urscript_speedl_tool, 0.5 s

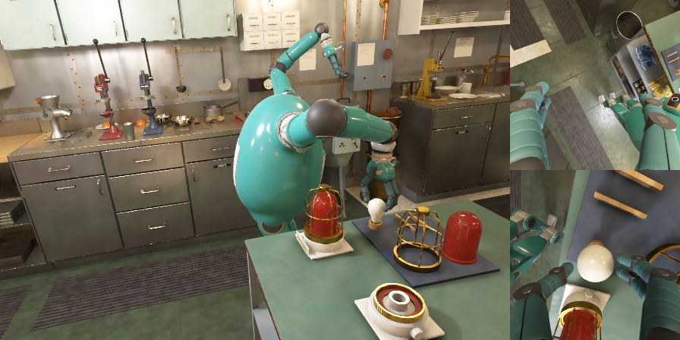R 369 513 951, -1 100 0, 57 1 -82, 63, tips 0 -40 146, 12 39 147, -12 40 147. L 420 179 1731, 34 90 -28, -29 -18 -94, 126, tips 0 75 145, 12 -74 147, -12 -74 147. Base. Camera 617, -2 37 93, 100 6 0

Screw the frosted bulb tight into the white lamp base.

speedl(in_tool([0.000, -0.001, 0.018, 0.00, 0.00, 0.00]), a=5) # right
rq_move(129) # right
set_thumb([0.000, -0.005, 0.002]) # right
set_index([0.000, 0.003, 0.002]) # right
set_middle([0.000, 0.003, 0.002]) # right
speedl(in_tool([0.000, 0.000, 0.000, 0.00, 0.00, 0.00]), a=5) # left
rq_move(0) # left
set_thumb([0.000, 0.000, 0.000]) # left
set_index([0.000, 0.000, 0.000]) # left
set_middle([0.000, 0.000, 0.000]) # left
set_base([0.000, 0.000, 0.000])
